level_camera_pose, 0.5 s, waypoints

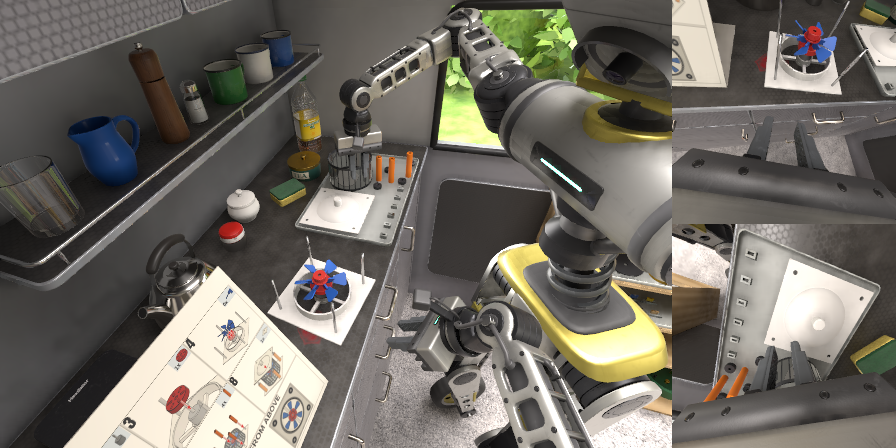R 22 511 780, 0 100 0, -98 0 -21, 20. L 71 560 329, -57 71 41, 59 0 81, 30. Base. Camera 1491, -5 66 75, 100 8 0
R506628445500600500402500479020 L518640332443571541559500581030 B500500500

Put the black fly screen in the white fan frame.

R516630484500600500402500479020
